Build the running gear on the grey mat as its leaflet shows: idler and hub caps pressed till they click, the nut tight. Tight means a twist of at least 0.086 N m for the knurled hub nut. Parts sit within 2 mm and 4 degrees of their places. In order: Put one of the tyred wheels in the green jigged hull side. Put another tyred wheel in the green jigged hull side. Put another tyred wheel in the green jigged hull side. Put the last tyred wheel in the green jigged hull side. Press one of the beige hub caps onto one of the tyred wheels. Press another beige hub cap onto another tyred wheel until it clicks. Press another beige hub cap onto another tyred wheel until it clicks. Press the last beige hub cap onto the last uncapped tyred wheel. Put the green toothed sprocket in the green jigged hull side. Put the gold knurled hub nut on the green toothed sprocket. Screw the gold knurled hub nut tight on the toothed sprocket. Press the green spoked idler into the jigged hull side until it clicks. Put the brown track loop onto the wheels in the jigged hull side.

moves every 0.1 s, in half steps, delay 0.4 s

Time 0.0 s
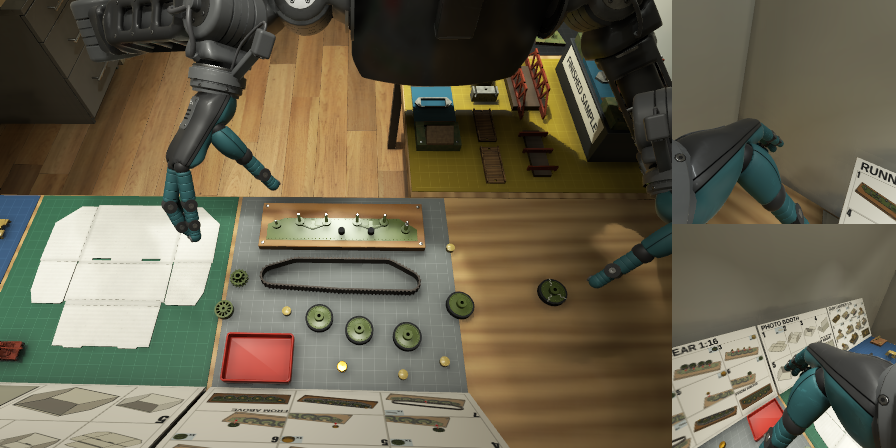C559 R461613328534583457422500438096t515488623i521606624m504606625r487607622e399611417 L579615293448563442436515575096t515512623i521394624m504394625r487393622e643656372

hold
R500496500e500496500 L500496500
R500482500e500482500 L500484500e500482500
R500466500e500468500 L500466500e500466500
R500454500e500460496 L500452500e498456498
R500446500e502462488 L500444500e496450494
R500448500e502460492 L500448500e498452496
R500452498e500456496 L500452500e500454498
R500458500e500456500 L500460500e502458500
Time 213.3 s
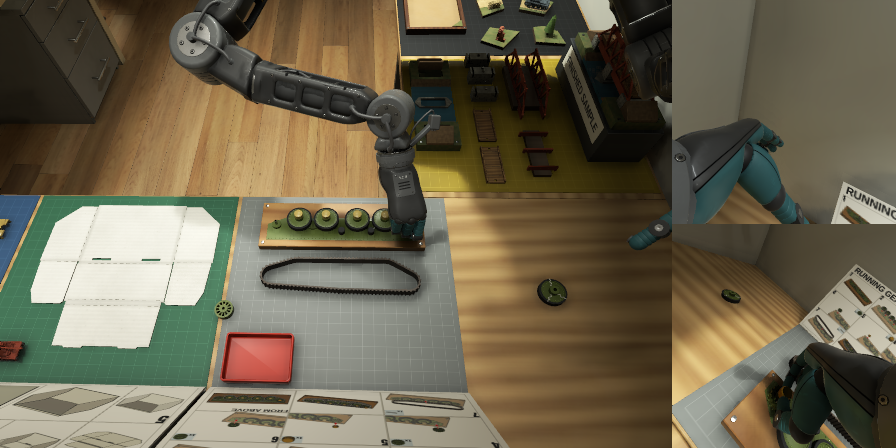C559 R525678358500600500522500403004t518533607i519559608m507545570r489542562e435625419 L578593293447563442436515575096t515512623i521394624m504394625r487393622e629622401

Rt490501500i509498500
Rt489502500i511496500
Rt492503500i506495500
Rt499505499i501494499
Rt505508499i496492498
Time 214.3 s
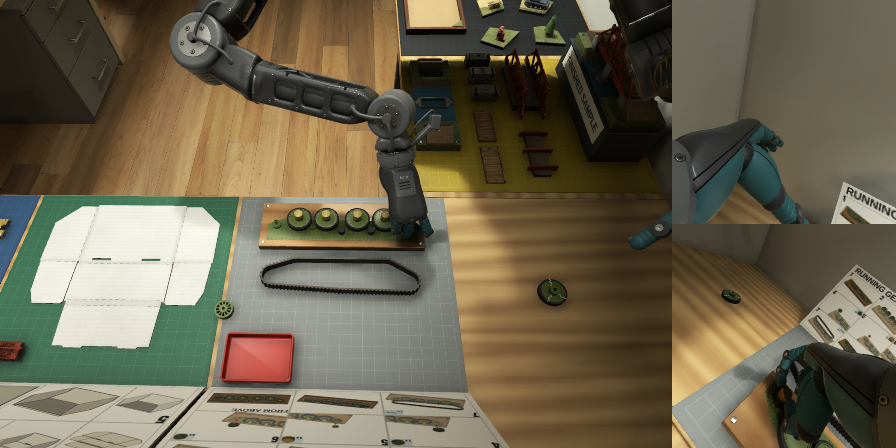C559 R525677358500600500522500403000t508535606i528557607m507545570r489542562e436625419 L579593293447563442436515575096t515512623i521394624m504394625r487393622e629622401

Rt507506497i496495497
Rt507507496i496495497
Rt508507496
Ri498494497
Rt506508496
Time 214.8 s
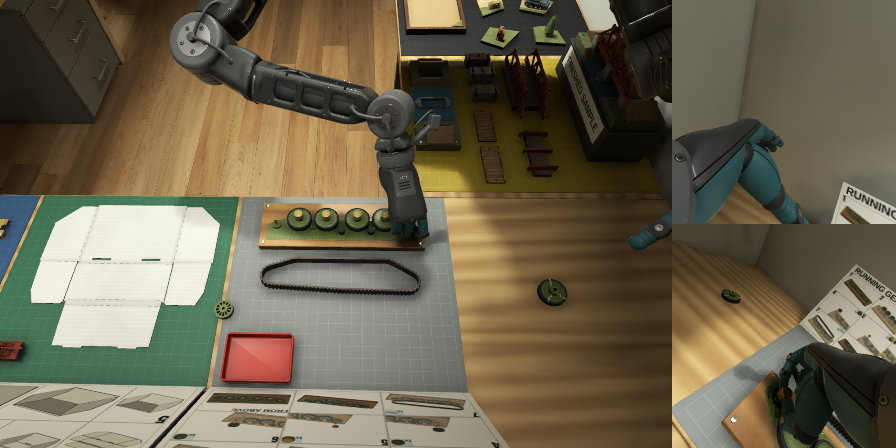C559 R525678358500600500522500403002t511534607i524557608m507545570r489542562e436625419 L579593293447563442436515575096t515512623i521394624m504394625r487393622e629622401

Rt502499499i499502500
Rt502498499i499505500
Rt501498499
Rt497499499i503503499
Rt492500500i508500500
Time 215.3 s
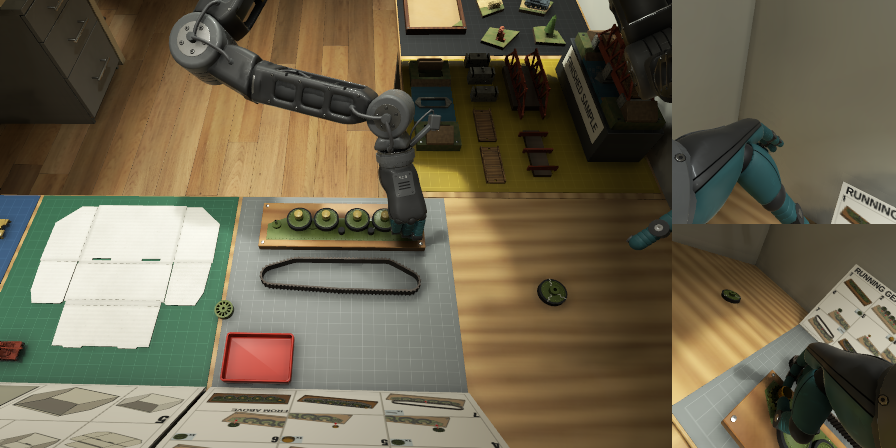C559 R525678358500600500522500403004t518533607i518559608m507545570r489542562e435625419 L578593293447563442436515575096t515512623i521394624m504394625r487393622e629622401

Rt488502500i510497500
Rt490502500i508496500
Rt496504499i503494499
Rt503507499i498493498
Rt506509498i495491497
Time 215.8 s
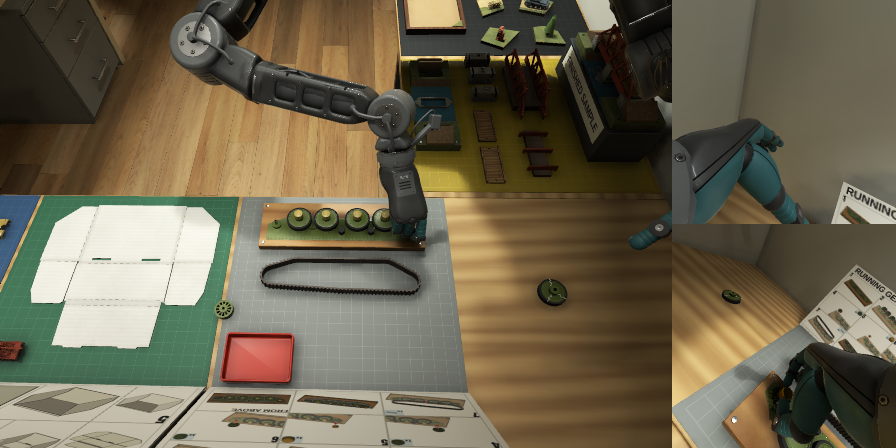C559 R525677358500600500522500403009t515530606i522564608m507545570r489542562e436625419 L579593293447563442436515575096t515512623i521394624m504394625r487393622e629622401

Rt507507499
Ri496494498
Rt506506497i496495497
Rt506506497i496495497
Rt506506496
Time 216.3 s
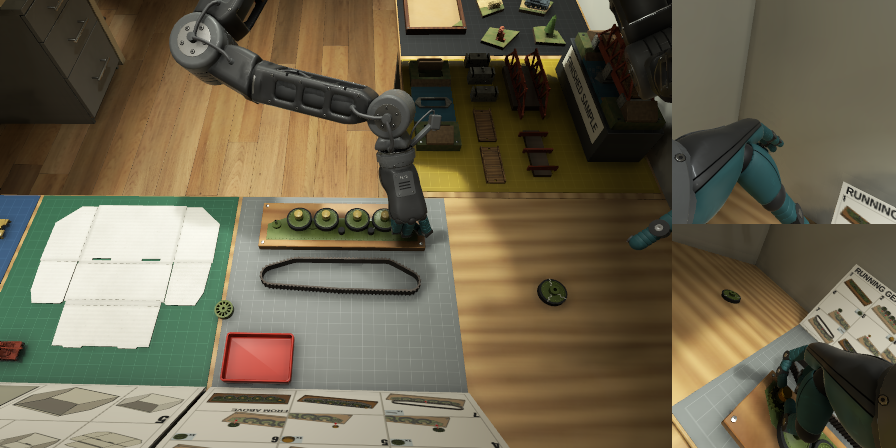C559 R525677358500600500522500403000t508536606i527557607m507545570r489542562e436625419 L578593293447563442436515575096t515512623i521394624m504394625r487393622e629622401

R500502500t506507496i496495497
Rt506507496
Rt506507496
Rt506507496i498494497
Rt502499499i499501500
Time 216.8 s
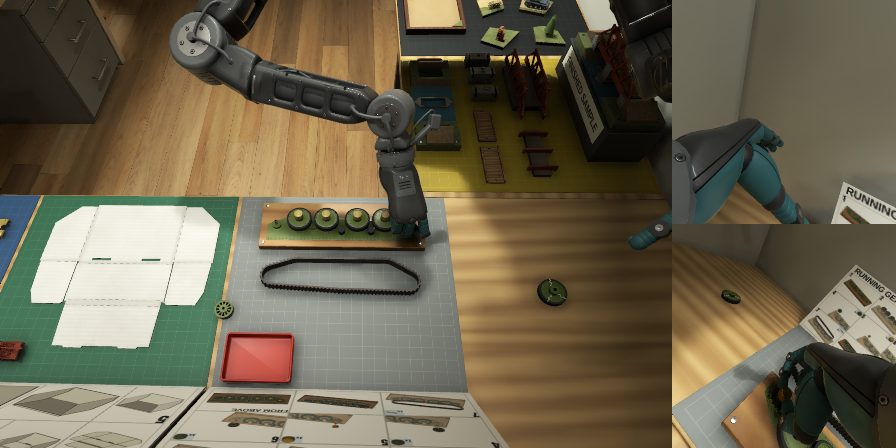C559 R525677358500600500522500403002t511534607i525558608m507545570r489542562e435625419 L579593293447563442436515575096t515512623i521394624m504394625r487393622e629622401

Rt501498499i500504500
Rt500497499i501505500
Rt499498500i502503500
Rt495500500i504501500
Rt492502500i506498500
